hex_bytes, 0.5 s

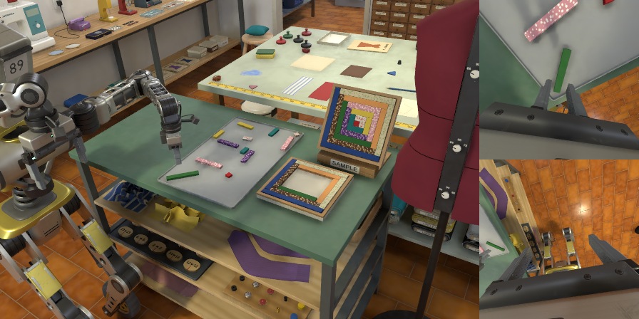R -467 558 827, 0 100 0, -56 0 -83, 110. L -290 841 1276, 0 100 0, 19 0 -98, 29. Base. Camera 927, -4 56 83, 100 8 0

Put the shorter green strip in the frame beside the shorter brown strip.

80080080080080080000083286380080080081CBB67F8800800
